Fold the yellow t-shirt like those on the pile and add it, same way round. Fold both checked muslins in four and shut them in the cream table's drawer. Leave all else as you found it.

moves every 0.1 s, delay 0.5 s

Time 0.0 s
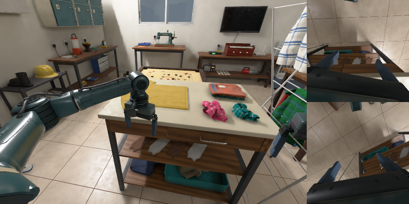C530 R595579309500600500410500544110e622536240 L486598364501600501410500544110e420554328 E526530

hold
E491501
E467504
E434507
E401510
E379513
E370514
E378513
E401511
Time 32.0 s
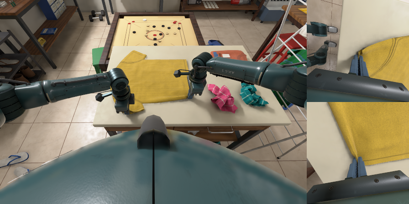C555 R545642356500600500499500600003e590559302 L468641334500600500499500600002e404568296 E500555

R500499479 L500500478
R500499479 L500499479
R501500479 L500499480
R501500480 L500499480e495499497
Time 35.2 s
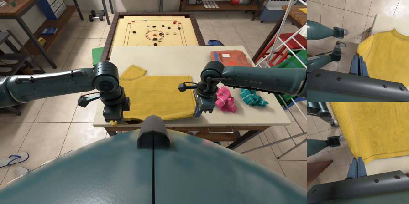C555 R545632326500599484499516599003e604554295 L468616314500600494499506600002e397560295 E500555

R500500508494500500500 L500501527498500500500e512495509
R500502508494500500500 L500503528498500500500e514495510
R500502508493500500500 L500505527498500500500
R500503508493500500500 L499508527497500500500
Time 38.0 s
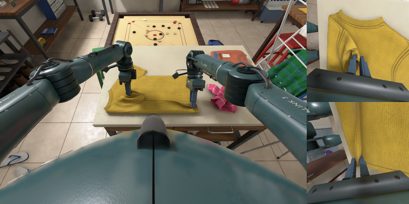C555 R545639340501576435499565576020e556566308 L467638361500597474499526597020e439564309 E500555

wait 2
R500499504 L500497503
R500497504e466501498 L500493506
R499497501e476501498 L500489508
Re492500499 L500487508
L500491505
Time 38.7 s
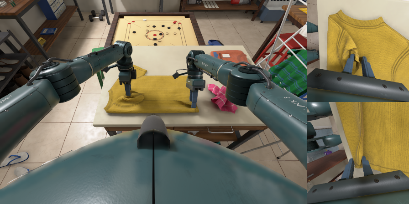C555 R545639340501577436499564577024e556566308 L467638361500597474499526597023e439564309 E500555

hold
hold
hold
hold
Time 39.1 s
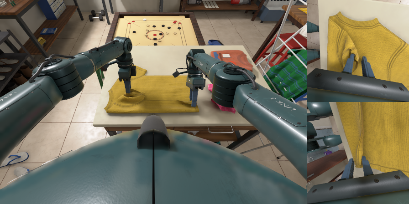C555 R545637341501577436499564577024e547566308 L467633364500597474499526597023e443561310 E500555

hold
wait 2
L500500499 B501500500
hold
hold
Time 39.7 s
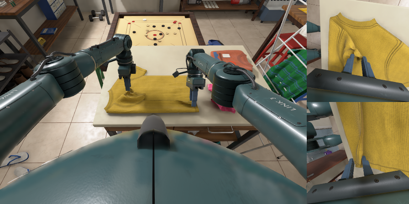C555 R545637341501577436499564577024e547566308 L467633364500597474499526597023e443560310 E500555

hold
R501501503502500500500e526498503 L500499500501500500500
R500500504505500500500 L500499501502500500500
R500496502507500500500 L500498502504500500500
R499494502510501500500 L500496502506500500500
R499493505512501501500 L499495503506500500500
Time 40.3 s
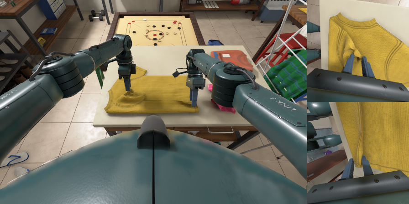C555 R545638341501577436499564577024e547566308 L467633364500597474499526597023e443560310 E500555

R499492507513500501500 L500494504506500500500
R499492509513500501500 L500493505507500500500
R499491510513500500500 L500493505507500500500
R500490510513500500500 L500492505506500500500
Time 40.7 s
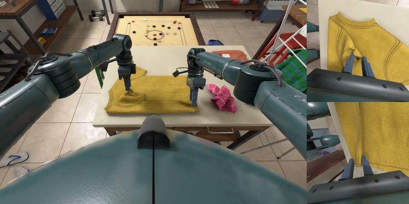C555 R545637342501582442499558582024e569563308 L467632364500598478499522598023e436561310 E500555

R500488510512500501500 L500491505504500500500
R500486511512500501500 L500490504503500499500
R500485511513500500500 L500490504503500500500
R500484511513500500500 L500490504503500500500
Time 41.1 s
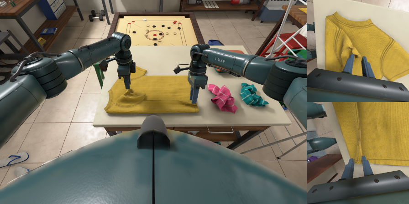C555 R545633346500592460500540592024e581558306 L467629366500599489499511599023e429560309 E500555

R500484510513500500500 L500490503503500500500
R500486509511500500500 L500490503503500500500
R500489507508500500500 L500492503502500500500
R500493505505500500500 L500496502501500500500
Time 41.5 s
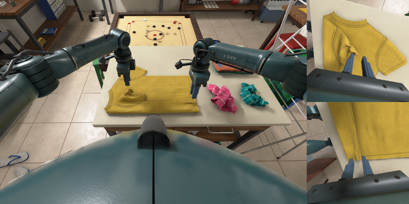C555 R545628351500598479499521598024e589554304 L467625368500600495499505600023e426558309 E500555

hold
hold
R500500500500500500500
hold
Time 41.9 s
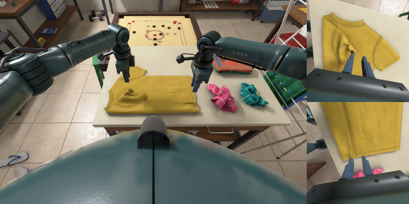C555 R545621355500600497499503600024e594550302 L467621370500600500499500600023e424557309 E500555

L500501499500498500514
L500502498500494500500
L500504498500490500500
L500506497500486500500
L499507497500483500500
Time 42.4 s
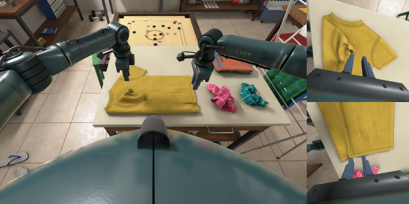C555 R545620356500600500499500600024e595550302 L467620370500600500499500600023e424557309 E500555

L499507497500482500500
L499508496500482500500
L500508496500483500500e497502498
L500507496500483500500
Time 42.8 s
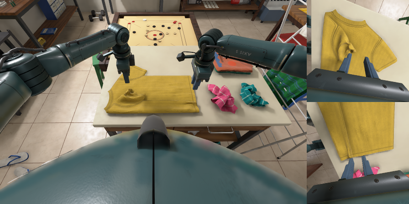C555 R545620356500600500499500600024e595550302 L467622369500600500484500599037e423558309 E500555

L499506497500483500500
L499507497500483500500
L500508496500483501500
L500509496500484501500
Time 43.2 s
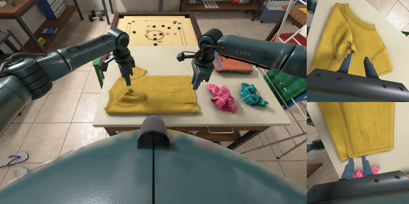C555 R545620356500600500499500600024e595550302 L467625367500600500458500591037e422560308 E500555

L500510497500486500500
L500513498500491500500
L500518498500496500500
L500519498
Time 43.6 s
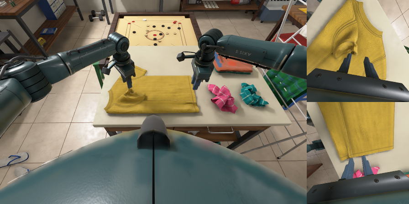C555 R545620356500600500499500600024e595550302 L467628366500600500436500577037e422562307 E500555

L500515499
L500509499
L500504500
L500501500
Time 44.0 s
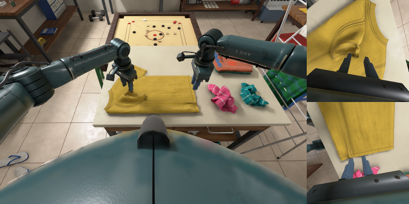C555 R545620356500600500499500600024e595550302 L467634365500600500425500566037e423565306 E500555

hold
hold
L500500500500500500462
hold
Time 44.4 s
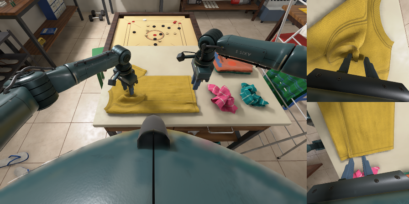C555 R545620356500600500499500600024e595550302 L467639365500600500425500566037e424567305 E500555

hold
hold
hold
hold
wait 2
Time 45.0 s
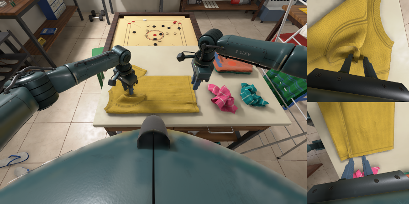C555 R545620356500600500499500600024e595550302 L467639364500600500425500566024e424567305 E500555

hold
hold
L500499502500501500500
L500499504
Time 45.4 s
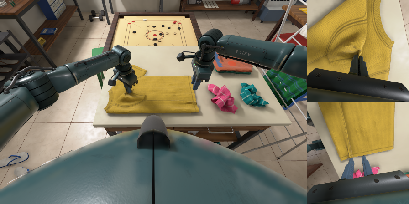C555 R545620356500600500499500600024e595550302 L467639364500600500425500566002e424567305 E500555

L501499506500502500500
L501498507500503500500
L501498508500503500500
L501498507500503500500
L501499505
L501499504500502500500
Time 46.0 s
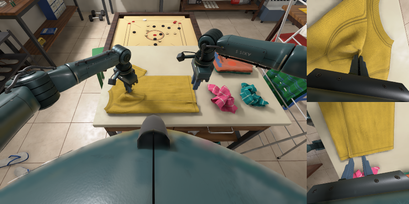C555 R545620356500600500499500600024e595550302 L467639366500600500426500568002e426567306 E500555

hold
hold
hold
L499502497
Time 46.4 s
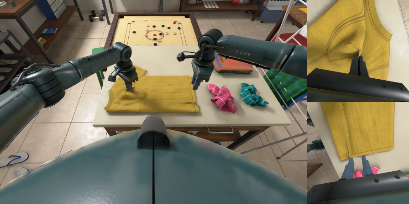C555 R545620356500600500499500600024e595550302 L467638369500600500429500571002e429566307 E500555

L499503495
L500502496
hold
hold
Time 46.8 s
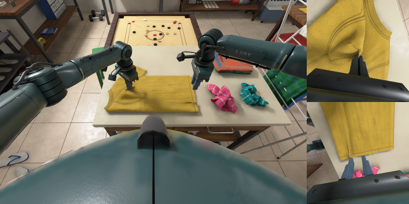C555 R545620356500600500499500600024e595550302 L467638370500600500430500571002e430566307 E500555

hold
hold
hold
hold
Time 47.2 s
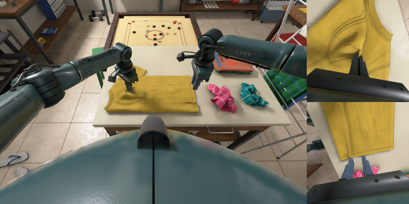C555 R545620356500600500499500600024e595550302 L467639368500600500430500571002e428566306 E500555

L500500500500500500523
hold
hold
hold
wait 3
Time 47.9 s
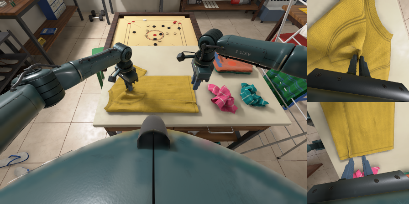C555 R545620356500600500499500600024e595550302 L467638368500600500430500571018e428566306 E500555

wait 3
L500495500500501500500
L499488501500503500500
L499483501500506500500
L500481501500509500500e493489503
L500484500500512500500e493489503
L500489499500515500500
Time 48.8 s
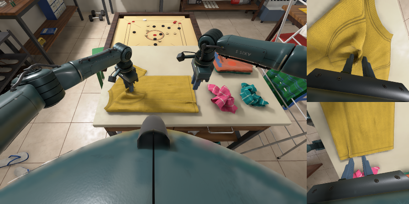C555 R545620356500600500499500600024e595550302 L467638368500600500430500572025e428566306 E500555

L499491499500516500500
L500491498500516500500
L500491498500516500500
L500492498500515500500
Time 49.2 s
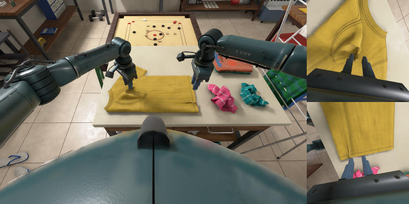C555 R545620356500600500499500600024e595550302 L467631368500600500438500579025e425562308 E500555

L500492499500515499500
L500491499499516499500
L500491498500516500500
L500492498500515500500
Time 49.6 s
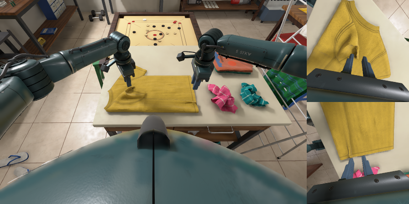C555 R545620356500600500499500600024e595550302 L467626367500600500459499591025e423560308 E500555

L500493499500512500500
L500495499500508500500
L500498500500504500500
hold
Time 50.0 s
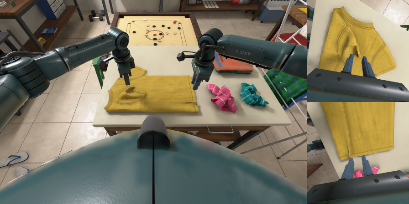C555 R545620356500600500499500600024e595550302 L467622367501600500483500598025e421558308 E500555

L500500500
hold
B501500500
B507499500
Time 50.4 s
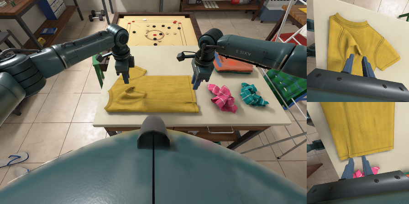C555 R545620356500600500499500600024e595550302 L467620366500600500499500600025e420557308 E500555

B514498500
B515498500
B508499500
B502500500
B500500500
